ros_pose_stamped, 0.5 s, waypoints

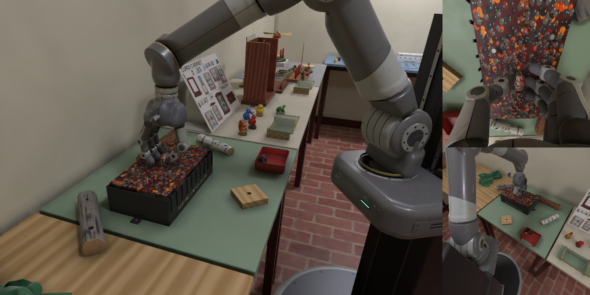R 603 -201 115, 4 -2 -100, 85 -52 5, 20, tips 0 -15 176, 30 34 178, 0 29 178, -30 34 178. Base. Camera 618 625 528, -18 -89 -43, -98 19 2
pose: {position: {x: 0.6029, y: -0.2005, z: 0.1153}, orientation: {x: 0.871, y: 0.491, z: 0.012, w: 0.020}}
gripper: {position: 0.0204}
thumb: {thumb_x: 0.0000, thumb_y: -0.0150, thumb_z: 0.1758}
index: {index_x: 0.0303, index_y: 0.0338, index_z: 0.1784}
middle: {middle_x: 0.0000, middle_y: 0.0287, middle_z: 0.1780}
ring: {ring_x: -0.0303, ring_y: 0.0338, ring_z: 0.1783}
base: {forward: 0.0000, left: 0.0000, turn_left: 0.000}

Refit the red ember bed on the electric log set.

pose: {position: {x: 0.6029, y: -0.2007, z: 0.1026}, orientation: {x: 0.871, y: 0.491, z: 0.010, w: 0.014}}
gripper: {position: 0.0056}
thumb: {thumb_x: 0.0000, thumb_y: -0.0084, thumb_z: 0.1732}
index: {index_x: 0.0303, index_y: 0.0345, index_z: 0.1783}
middle: {middle_x: 0.0000, middle_y: 0.0186, middle_z: 0.1748}
ring: {ring_x: -0.0303, ring_y: 0.0339, ring_z: 0.1782}
